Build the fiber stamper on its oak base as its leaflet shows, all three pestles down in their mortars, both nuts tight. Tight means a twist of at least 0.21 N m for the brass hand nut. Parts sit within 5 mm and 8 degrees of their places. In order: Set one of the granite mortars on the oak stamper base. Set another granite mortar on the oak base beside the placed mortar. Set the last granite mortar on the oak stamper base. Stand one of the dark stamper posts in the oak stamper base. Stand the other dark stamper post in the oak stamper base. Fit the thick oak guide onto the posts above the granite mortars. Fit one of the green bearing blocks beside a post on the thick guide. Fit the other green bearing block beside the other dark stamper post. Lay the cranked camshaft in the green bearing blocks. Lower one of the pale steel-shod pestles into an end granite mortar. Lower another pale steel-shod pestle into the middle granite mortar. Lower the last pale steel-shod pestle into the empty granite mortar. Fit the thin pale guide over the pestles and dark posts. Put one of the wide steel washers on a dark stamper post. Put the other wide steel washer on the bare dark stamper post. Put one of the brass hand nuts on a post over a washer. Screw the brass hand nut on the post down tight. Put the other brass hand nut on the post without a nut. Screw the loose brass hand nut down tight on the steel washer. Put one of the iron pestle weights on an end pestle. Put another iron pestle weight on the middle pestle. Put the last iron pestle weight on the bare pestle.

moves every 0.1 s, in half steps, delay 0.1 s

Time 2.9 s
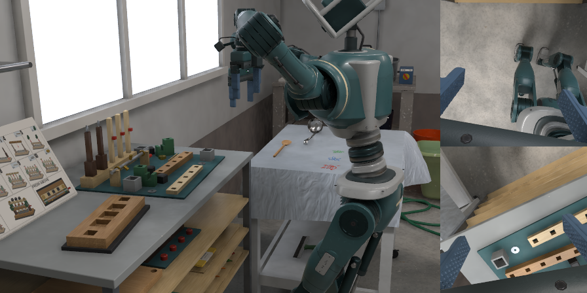C515 R516586705500600500447500415110e567554757 L517567633500600500553500585110e523519558

hold
R500506500 L500506500
R500518500e500518500 L500518500e500518500
R500530500e500532500 L500530500e500532500
R500532500e500534500 L500532500e502534501
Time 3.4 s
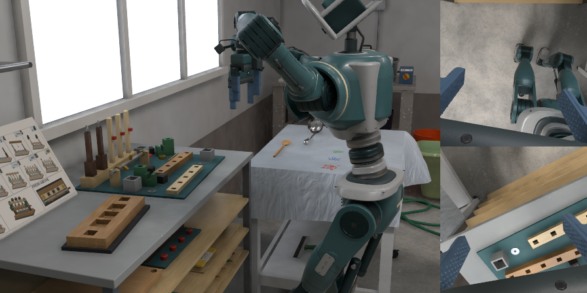C515 R516589705500600500447500415110e567555757 L517570632500600500553500585110e522520558

R500520500e500520500 L500520500e502522501
R500506500
hold
hold
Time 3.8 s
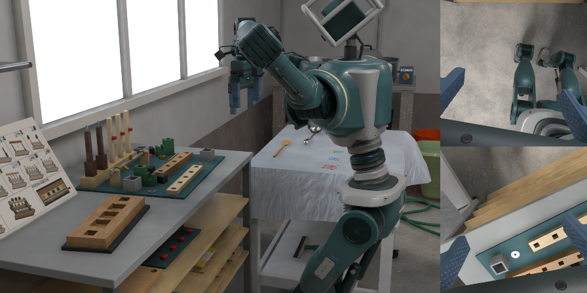C515 R516593705500600500447500415110e567560757 L517573632500600500553500585110e523525558

hold
R510514519500516500460e520492521 L481478494
R519530540500532500460e542480540 L459452486
R528540560500546500460e555484549 L444430482
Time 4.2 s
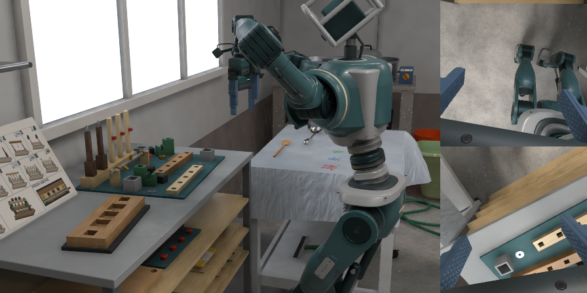C515 R518596709500600500437500422096e571558761 L513568631500600500553500585110e523525558

R531546571500554500500e560504552 L438424479
R534550574498558499500e563522551 L446434481
R536552575498560499500e565528548 L459452486
R536552575501558498500e562524540 L477474492
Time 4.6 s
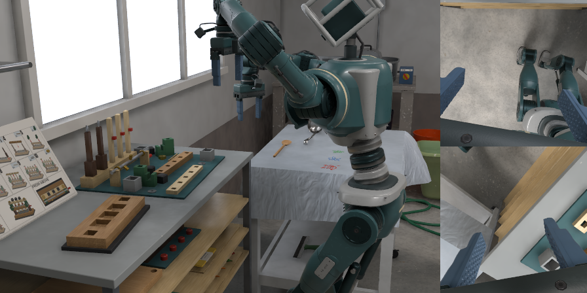C515 R524605723500600500413499450066e581560769 L502556627500600500553500585110e523524559

R535552572501558498500
R534552574500560500500
R536550575500558500500
R536552575501558498500
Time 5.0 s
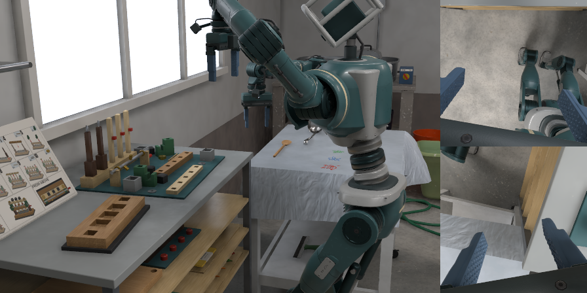C515 R531616739500600500400500493065e595565777 L500554627500600500553500585110e523523560

R534552574501558498500
R532550573500558500500 L500500500
R533548572500556500500
R528540560502546501500
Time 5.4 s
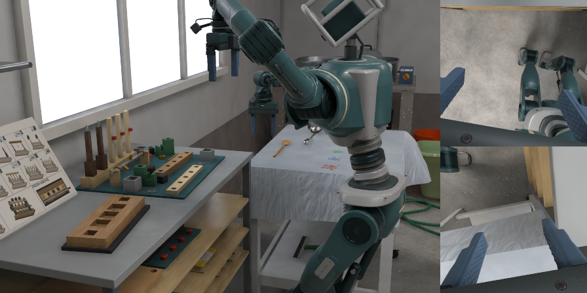C515 R540629757500600499408500540065e611571782 L501554627500600500553500585110e523523560

R520528541502532501500
R509514521500516500500
hold
R500500500
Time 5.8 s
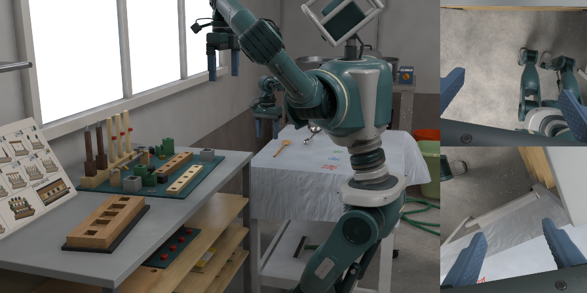C515 R542633763500600500416500554065e616573782 L501553627500600500553500585110e523523560

R501500498501500498500
hold
hold
B501500501
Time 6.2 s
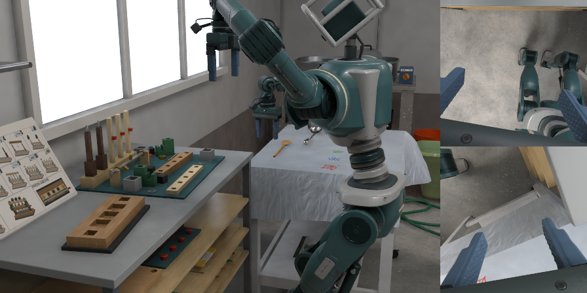C515 R543633763501600500416500554065e615573782 L501554627500600500553500585110e523523560

B508502507
B522505519
R497502501500500500500 B538508531
B549511540
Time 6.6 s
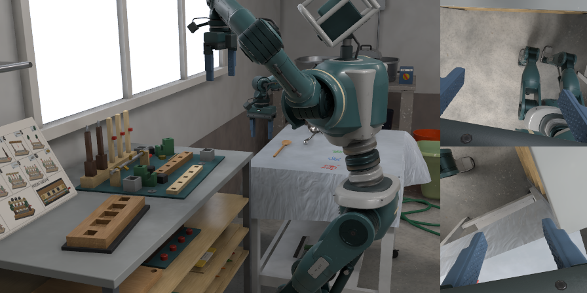C515 R529632762500600500413500550065e601573786 L494553624499600500548500587110e520523559

B554513545
R498500499 B554513546
B549511542
B538509533
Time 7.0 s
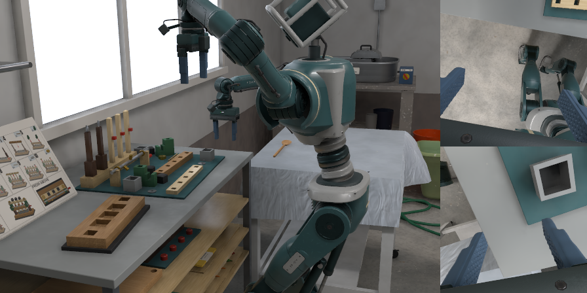C515 R495633759500600500408500539065e569573790 L477554618500600500538500593110e512523556

B524505520
B509502508
hold
hold
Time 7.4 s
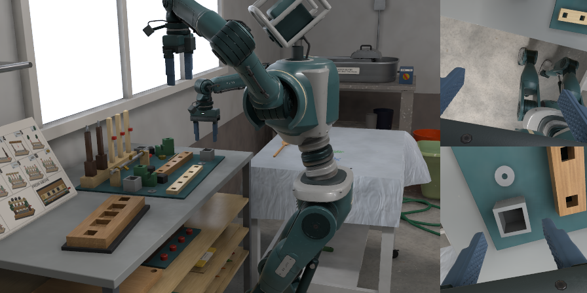C515 R481633756501600500406501534065e548573792 L470554614500600500533500595110e507523554

hold
hold
hold
hold
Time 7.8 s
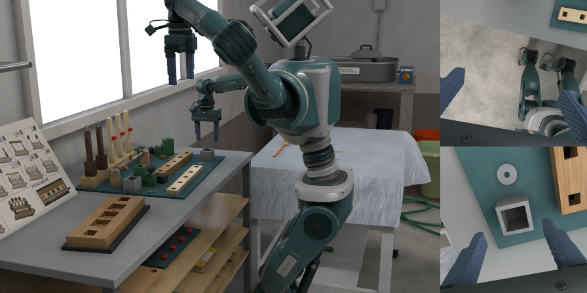C515 R482633756500600500406500534065e549573791 L471554614500600500533500594110e508523554

R500508500
R501516503
R501512503
hold
hold
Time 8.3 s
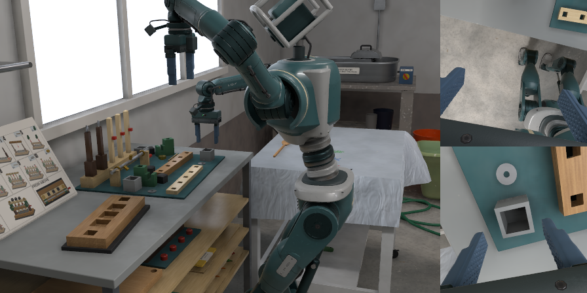C515 R482635757500600500406500534065e549574791 L471554614500600500533500594110e508523554

R497520501
R496540500501500503500
R497548498
R498546499
